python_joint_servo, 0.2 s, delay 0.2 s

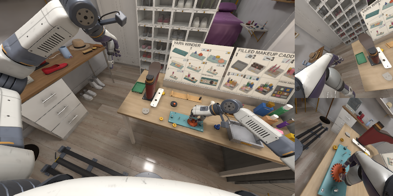R joints 22 60 -32 105 88 -63 -47, 466 -269 44, 1 2 -100, 36 93 2, 5, tips 15 33 124, 16 60 125, 6 45 63, -10 43 56, -22 42 51. L joints 96 45 -65 106 70 -97 55, 565 191 386, 0 0 -100, -100 0 0, 96, tips 15 12 123, 21 -106 124, 4 -106 125, -13 -107 122, -28 -104 102. Torso joints 682. Base. Camera 128 6 612, 67 5 -74, 7 -100 0
right.servo_j([0.376, 1.045, -0.553, 1.838, 1.532, -1.092, -0.815])
right.gripper.move(0.005)
right.move_thumb(0.015, 0.033, 0.124)
right.move_index(0.016, 0.060, 0.125)
right.move_middle(0.006, 0.045, 0.063)
right.move_ring(-0.010, 0.043, 0.056)
right.move_little(-0.022, 0.042, 0.051)
left.servo_j([1.667, 0.793, -1.138, 1.849, 1.214, -1.691, 0.952])
left.gripper.move(0.096)
left.move_thumb(0.015, 0.012, 0.123)
left.move_index(0.021, -0.106, 0.124)
left.move_middle(0.004, -0.106, 0.125)
left.move_ring(-0.013, -0.107, 0.122)
left.move_little(-0.028, -0.104, 0.102)
torso.move(0.682)
base.move(0.000, 0.000, 0.000)

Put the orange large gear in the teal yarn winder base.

right.servo_j([0.375, 1.044, -0.553, 1.837, 1.530, -1.092, -0.817])
right.gripper.move(0.011)
right.move_thumb(0.015, 0.028, 0.124)
right.move_index(0.015, 0.065, 0.125)
right.move_ring(-0.011, 0.043, 0.056)
